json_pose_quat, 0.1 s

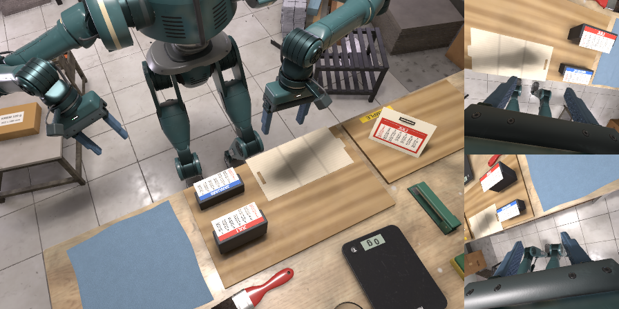R 352 -309 234, 30 33 -89, -1 -94 -35, 68. L 471 93 238, 9 -15 -98, 4 -99 16, 86. Base. Camera 895 -174 908, -50 15 -85, 37 93 -5
{"right": {"position": [0.352, -0.309, 0.234], "rotation": [0.174, -0.973, 0.033, -0.151], "gripper": 0.068}, "left": {"position": [0.471, 0.093, 0.238], "rotation": [0.078, 0.996, 0.023, 0.045], "gripper": 0.086}, "base": [0.000, 0.000, 0.000]}

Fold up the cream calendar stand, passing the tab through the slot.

{"right": {"position": [0.359, -0.264, 0.210], "rotation": [0.212, -0.958, 0.041, -0.188], "gripper": 0.065}, "left": {"position": [0.467, 0.114, 0.227], "rotation": [0.109, 0.992, 0.027, 0.059], "gripper": 0.081}}
